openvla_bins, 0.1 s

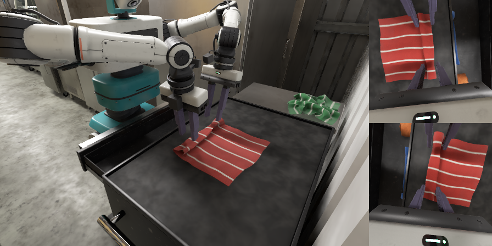R 13 32 636, 11 75 66, 79 34 -52, 37. L 102 -28 732, -14 91 39, -79 -34 51, 36. Base. Camera 1382, 0 -85 -53

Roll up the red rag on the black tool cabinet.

126 127 129 127 129 127 73 126 127 129 127 129 127 72 128 128 128
